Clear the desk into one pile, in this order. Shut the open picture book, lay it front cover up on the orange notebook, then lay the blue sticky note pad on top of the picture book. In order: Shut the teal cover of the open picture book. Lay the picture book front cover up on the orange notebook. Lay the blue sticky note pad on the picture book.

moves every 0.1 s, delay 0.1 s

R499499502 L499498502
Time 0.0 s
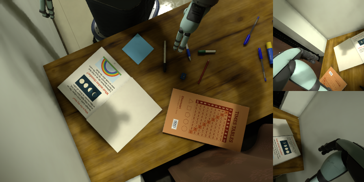C583 R439679338500600500464500407081t513490603i518589604m503590605e384649399 L529670311500600500536500593081t513510603i518411604m503410605e583673367

R500496502 L500496503
R500490503e502492503 L500490504e500488509
R500483504499500500500e503483506 L500483504499500500500e500476516
R500477505e503477507 L501477505e499468519
R500474505e505476506 L500474505e496464519
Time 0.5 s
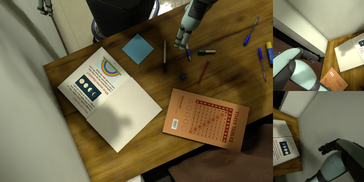C583 R439674339500600500464500407081t513490603i518589604m503590605e385645401 L529665312500600499536501593081t513510603i518411604m503410605e583668371

R500474502e505476506 L499473503e495464517
R499476500e504478505 L499476500e496467513
R498478499e503479504 L499478499e497470510
R499480500e503479504 L499479500e498472509
R499480501e503479504 L499479501e498473508
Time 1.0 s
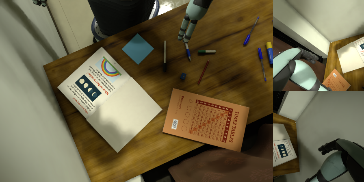C583 R439660339500600500464500407081t513490603i518589604m503590605e387632405 L530652312500600500536500593081t513510603i518411604m503410605e580649380

R499479502e503479504 L500479502e498473507
R499480502e503479503 L499479502e498474507
R499479501e503479503 L499479501e497473506
R499479500e503480503 L499479500e497474505
R498480500e503480502 L499479500e497475504
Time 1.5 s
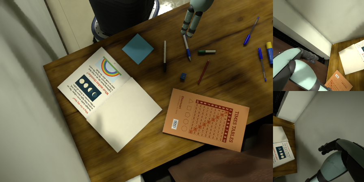C583 R439649339500600500464500407081t513490603i518589604m503590605e389620407 L530641312500600499536501593081t513510603i518411604m503410605e579634384

R498480500e502480502 L498479500e497475504
R498482500e502480502 L498482500e498476504
R499488501500500500500e500483500 L498488501500500500500e501480502
R499495501e500491499 L499494501e501489501
hold
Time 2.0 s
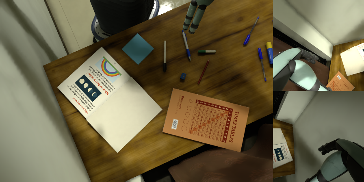C583 R439641339500600500464500407081t513490603i518589604m503590605e390609408 L529633311500600500536500593081t513510603i518411604m503410605e578621386

hold
L499497501
hold
hold
Lm500503500
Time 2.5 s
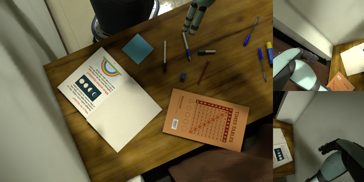C583 R439642338500600500464500407081t513490603i518589604m503590605e390609408 L529633311500600500536500593081t513510603i518411604m503410605e578620386

Li498500500m500520498
Li496500500m500543483
Li495500500m501548463
Lm502532462
L499498502m502513475
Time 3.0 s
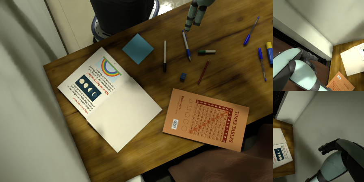C583 R439641338500600500464500407081t513490603i518589604m503590605e390609408 L529633311500600500536500593063t513510603i514411604m504458582e578620386

hold
Lm500501495
hold
L501500500
L506507496501500501500
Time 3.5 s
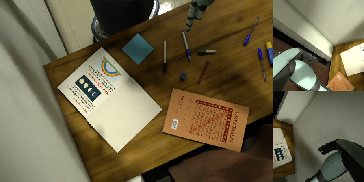C583 R439641338500600500464500407081t513490603i518589604m503590605e390609408 L529633311500600500536500593060t513510603i513413604m505463563e578620386

L513517490502499501500
R500498501 L520530483502499501500
L525544478503500502500e523532481
L525557475504500503500e526542476
L520571475504502502500
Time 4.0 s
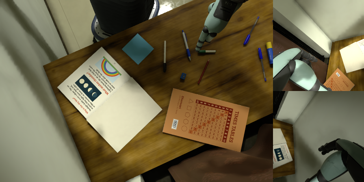C583 R439641338500600500464500407081t513490603i518589604m503590605e390609408 L539650302497600504535497594060t513510603i513413604m505463562e585629381

L511582478504504502500
L498590483504506503500e517567473
L484590488501509503500e510573475
Re501500500 L471583491495513503500e503577479
L462573494490515504500e496578485
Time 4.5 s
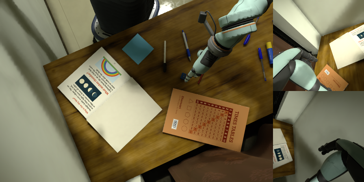C583 R439641338500600500464500407081t513490603i518589604m503590605e390609409 L539698291492599510547495588060t513510603i513413604m505463562e596663367

L456562498487514506500e489577491
L453552503486512507500e484573497
L452540507486511508500e480567502
L455528508486509508500e477559506
L462518508486506507500e478549509
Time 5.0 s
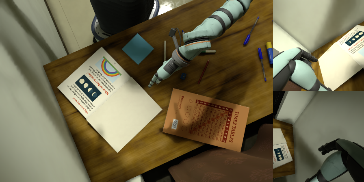C583 R439641338500600500464500407081t513490603i518589604m503590605e390609409 L514728291480598490565521573060t513510603i513413604m505463562e589703362

L470510506487504505500e481538510
L478505505490502504500e484528508
L486501504493501503500e489517506
Le495509503
hold
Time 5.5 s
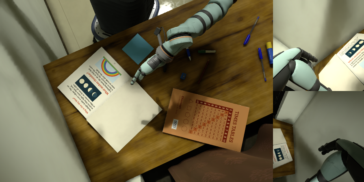C583 R439641338500600500464500407081t513490603i518589604m503590605e390609409 L501732292472592473567539563060t513510603i513413604m505463562e580722366

hold
L499498501
hold
L498503501t500495501i500506501
L498512499t500491500i500511495
L498518498t500488495i500512491
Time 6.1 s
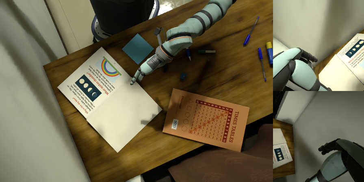C583 R439641338500600500464500407081t513490603i518589604m503590605e390609409 L501733292472592474567539563058t513510604i513414605m505463562e579723367

L497520497t500487489i500509489
L497520497t500488487i500506489
L497520498t501488497i501507499m500500499
L497520498t500501499i500500498m501500500
L497520497t500498498i500500499m501500500
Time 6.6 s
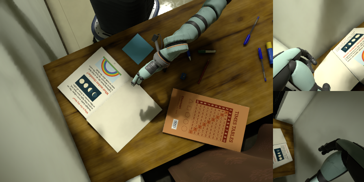C583 R439641338500600500464500407081t513490603i518589604m503590605e390609409 L499745290472592474567539563031t513491593i513431594m505463562e576728369

L497519497t500490497i501511496m500500499
L497519497t500502498i500500498m499500500
L497519498t500499499i500500499
L497519498t499505498i499494499m500500501
L497519498e490508503
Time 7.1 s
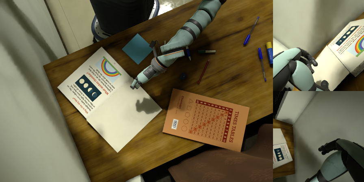C583 R439641338500600500464500407081t513490603i518589604m503590605e390609409 L498757288472592474567539563027t513488593i513434592m505464562e572731370

L497518497
L497516498
L498514499
L498513500
L498511500
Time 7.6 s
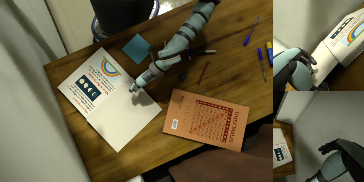C583 R439641338500600500464500407081t513490603i518589604m503590605e390609409 L497767286472592474567539563030t512490591i513431591m505463562e568734371

L499507500
Lt501500500
L499505500
hold
hold
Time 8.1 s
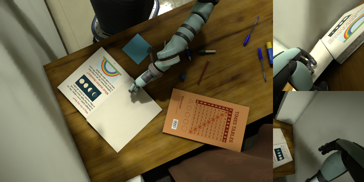C583 R439641339500600500464500407081t513490603i518589604m503590605e390609408 L496770286472592474567538564029t512489590i513431591m505463562e567735370

L495503495499500501500t502502501
L492502492
L490500490
L490498491499501501500t501502500
L494491493497505501500
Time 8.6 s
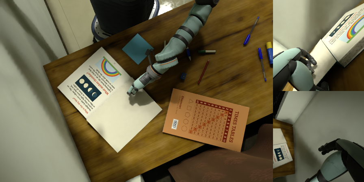C583 R439641339500600500464500407081t513490603i518589604m503590605e390609408 L494769283473592473567538564030t513490591i513431591m505463562e564735368

L498483497494510500500
L500479501492513499500t499500500
L500480504492514498500t499499500
L498481504492515498500t498499500
L497483504492516498500t499501501i500497503
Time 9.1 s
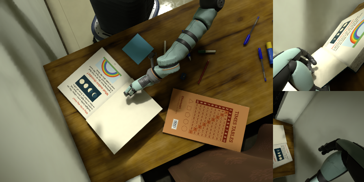C583 R439641338500600500464500407081t513490603i518589604m503590605e390609409 L493763281469590470578543546032t514491591i513431591m505463562e568728362

L496484505492516498500t499508508i500494508
L496484505491515497500t499510509i500495508
L495483507490514497500t499509508i500494506
L494483509490514498500i500497503
L494484510490515498500t498501501
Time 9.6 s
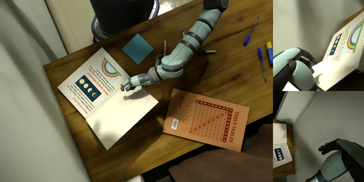C583 R439641338500600500464500407081t513490603i518589604m503590605e390609409 L491754283464586464589544515045t513501600i513424599m505463562e570725359

L493485510490514498500t499498500
L492487511489514498500t499497500
L491488513489514497500t498496500
L490489514489513497500t498496500
L491491513490512498500t498496500
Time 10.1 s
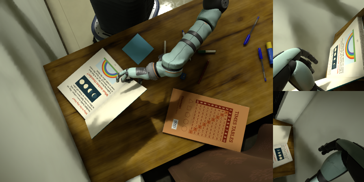C583 R439641338500600500464500407081t513490603i518589604m503590605e390609409 L487747288457580458590540482046t512501601i512422601m505463562e570724358

L494494508494508499500t499497499
L497497503498503499500
Lt501500499
Lt502501500
hold
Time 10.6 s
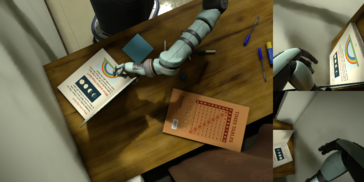C583 R439641338500600500464500407081t513490603i518589604m503590605e390609409 L484745291453577456588535468042t511498600i512422601m505463562e569724358

hold
L500498503t501501500
L499497503
L499497502
hold
hold
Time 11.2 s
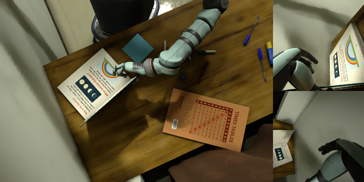C583 R439641338500600500464500407081t513490603i518589604m503590605e390609409 L484745292453577456588535468044t513499600i512422601m505463562e569724358

hold
Lt500502502i501497502m500500508
Lt500506503i503494503m499491526
Lt501509503i504491503m498466540
Lt502508502i504493502m499455535
Lt501504501i503495501m499456518
Lt499502500m500473503
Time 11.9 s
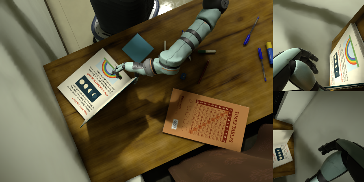C583 R439641338500600500464500407081t513490603i518589604m503590605e390609409 L484745292453577456588535468070t513508603i516413604m504439602e569724358

Lm500487499
hold
hold
L495497507498502500500t500499500i500501500m500501500
L491496513496504499500t500492502i500506501m500504500
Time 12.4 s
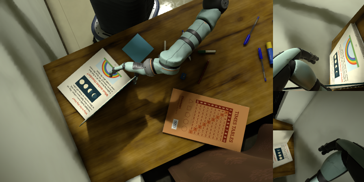C583 R439641338500600500464500407081t513490603i518589604m503590605e390609409 L484745292453577456588535468081t513510603i518412605m504411605e569724358

L487497518494506498500t500482504i500511503m500508501
L485498520492508498500t500500501i500497499m500501500
L487501519491510496500m500498500
L490505515491512494500
L493508512490513493500t500504499
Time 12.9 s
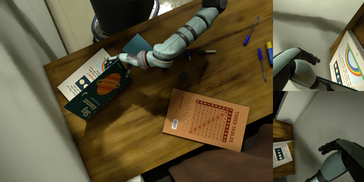C583 R439641338500600500464500407081t513490603i518589604m503590605e390609409 L478745300451573453584526453076t513505605i518418606m504415605e569725359

L494509511490513493500
L495510511490513492500
L495511510490513492500
L494513511491513492500
L494514511491513491500
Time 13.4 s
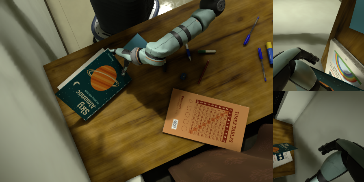C583 R439641338500600500464500407081t513490603i518589604m503590605e390609409 L474751306449571451572504431081t513508604i518415606m504413605e566725357

L495515511491513491500
L495515511491512492500
L499513513493510493500
L506509515495507495500
L513504518497504497500
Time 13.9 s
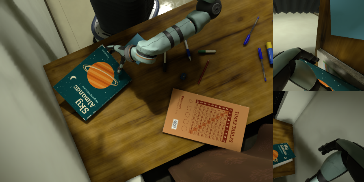C583 R439641338500600500464500407081t513490603i518589604m503590605e390609409 L472759311448571451553482417081t513508604i518415606m504413605e564725355

L517499520
L518493517501499500500
L516488513502498501500
L511485508502498502500
L506484503502498502500e507496503
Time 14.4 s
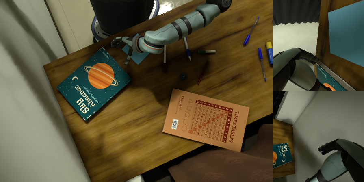C583 R439641338500600500464500407081t513490603i518589604m503590605e390609409 L481758320449571451551479417081t513508604i518415606m504413605e573723361

L502490501
hold
hold
hold
L499493502503493500500
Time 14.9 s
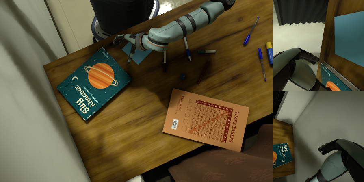C583 R439641338500600500464500407081t513490603i518589604m503590605e390609409 L483755320449571452553482417081t513508604i518415606m504413605e575722361

L498488501507486501500
L497489497508484501500
L495491491508484501500
L492493484508484501500
L489496478508484501500
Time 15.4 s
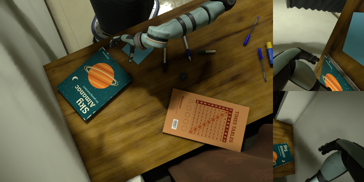C583 R439641338500600500464500407081t513490603i518589604m503590605e390609409 L481750317460577450573493432081t513508604i518415606m504413605e575721360

L488497475508483501500
L488497474508483501500
L488497474508484501500
L488497474508484501500
L488497474508484501500e479503488
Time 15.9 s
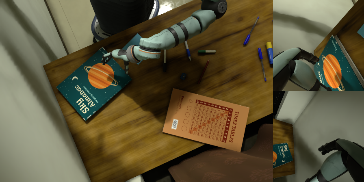C583 R439641338500600500464500407081t513490603i518589604m503590605e390609409 L476750303474584453590503457081t513508604i518415606m504413605e567721353

L488497473508484501500
L488497473508484501500
L488498474507483501500
L488498473507483501500
L488497473507484501500
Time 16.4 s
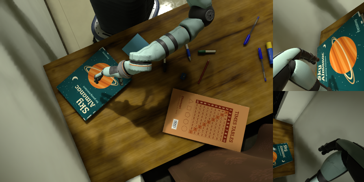C583 R439641338500600500464500407081t513490603i518589604m503590605e390609409 L470750287486591461599510488081t513508604i518415606m504413605e555721346

L488497473508484501500
L488497473508484501500
L489497473507484501500
L489497473507483501500
L489497473508483501500
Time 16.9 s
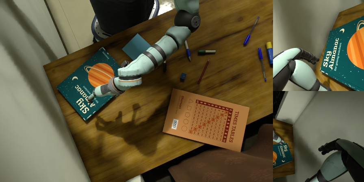C583 R439641338500600500464500407081t513490603i518589604m503590605e390609409 L464750272494596473597511520081t513508604i518415606m504413605e542717339

L489498474508484501500
L490500476507484501500
L492503480507484500500
L495507487508484500500
L497511493508483501500
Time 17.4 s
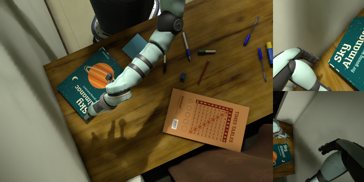C583 R439641338500600500464500407081t513490603i518589604m503590605e390609409 L458751259499599488586507550081t513508604i518415606m504413605e525709333

L499514497507483501500
L500515500507485501500
L500509501504491500500
hold
hold
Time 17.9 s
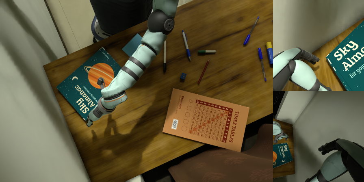C583 R439641338500600500464500407081t513490603i518589604m503590605e390609409 L458758258499600499571501570081t513508604i518415606m504413605e518707333

L501498502500500500500
L501500502
L500509502
L500519502
L499521503
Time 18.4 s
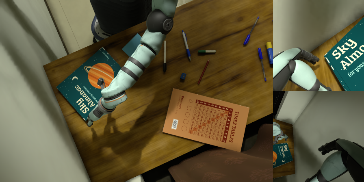C583 R439641338500600500464500407081t513490603i518589604m503590605e390609409 L458761258499600499571501570081t513508604i518415606m504413605e517708333

L496517505
L493509510500501500500
L489502516500502500500
L487499520500504500500
L485499522500506500500i501497499
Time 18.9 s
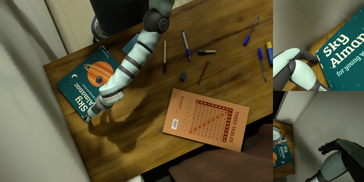C583 R439641338500600500464500407081t513490603i518589604m503590605e390609409 L454768262499600499573501568081t511508604i517415606m504413605e514711335

L484499523500507500500t502500500
L483498523500507500500i501497499
L484498523500506500500t503500500
L484498523500506500500i501497499
L484498522500506501500
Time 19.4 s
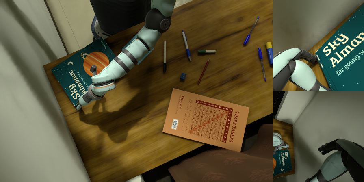C583 R438641338500600500464500407081t513490603i518589604m503590605e390609409 L445768274499600499581501559081t512508604i517414605m504413605e516716338

L484499523500506500500t502501500
L484498523500507500500
L484498522500507500500i501498499
L486498521500506500500
L488497519500505500500t500495501i501501500m500503500
